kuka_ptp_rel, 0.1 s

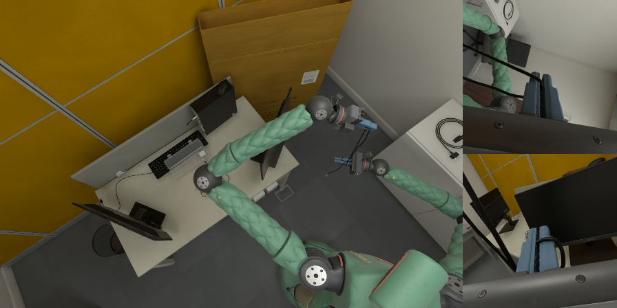R joints 50 36 -68 119 -73 21 -39, 618 136 414, 3 100 -6, 99 -4 -13, 3. L joints 111 63 -75 116 154 -53 53, 587 141 897, -4 -95 -32, 0 -32 95, 3. Torso joints 827. Camera 108 476 1830, 31 14 -94, 19 -98 -8

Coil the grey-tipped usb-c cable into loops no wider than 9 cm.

R: PTP_REL {A1 1.36, A2 0.45, A3 -1.66, A4 -0.23, A5 3.41, A6 -0.84, A7 8.88}
R: GRIP(0.0)
L: GRIP(0.0)
